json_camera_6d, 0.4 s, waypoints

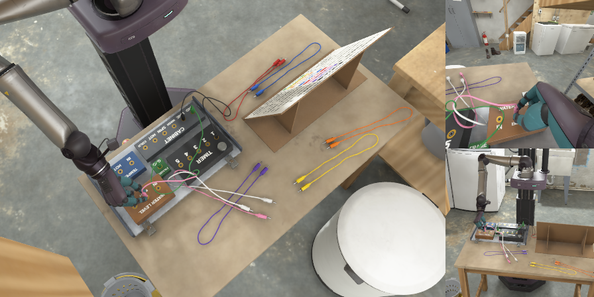R -232 134 1137, 59 22 78, 17 91 -38, 0, tips 14 36 124, 16 58 126, 7 45 65, -10 42 57, -22 42 52. Base. Camera 1149, -5 -38 -92
{"arm": {"position": [-0.232, 0.134, 1.137], "rotation": [0.791, -0.360, -0.495, 0.174, 0.907, -0.383], "gripper": 0.000, "thumb": [0.014, 0.036, 0.124], "index": [0.016, 0.058, 0.126], "middle": [0.007, 0.045, 0.065], "ring": [-0.010, 0.042, 0.057], "little": [-0.022, 0.042, 0.052]}, "base": [0.000, 0.000, 0.000]}

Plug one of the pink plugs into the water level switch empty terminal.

{"arm": {"position": [-0.232, 0.136, 1.140], "rotation": [0.792, -0.360, -0.494, 0.174, 0.908, -0.382], "gripper": 0.000, "thumb": [0.015, 0.049, 0.120], "index": [0.018, 0.046, 0.122], "middle": [0.007, 0.045, 0.064], "ring": [-0.010, 0.043, 0.056], "little": [-0.021, 0.042, 0.051]}, "base": [0.000, 0.000, 0.000]}
